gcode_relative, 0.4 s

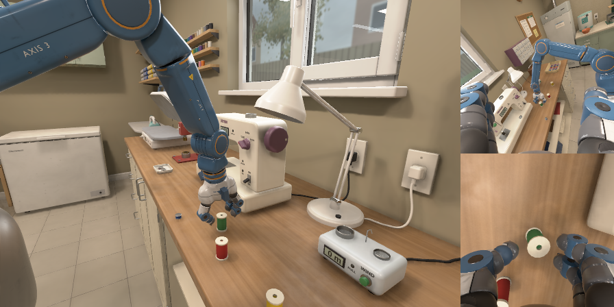R 443 -470 59, 21 -4 -98, 73 -66 18, 45, tips 0 -35 116, 15 33 117, -16 33 117. L 410 60 584, -27 -95 -16, -87 31 -38, 115, tips 0 72 116, 15 -71 117, -15 -71 117. Camera -104 -659 388, 93 27 -26, 28 -96 -1

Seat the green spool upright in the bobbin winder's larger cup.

T1 G91 G1 X-9.1 Y-9.2 Z20.9 A7.1 B-6.4 C-23.4 S45.4
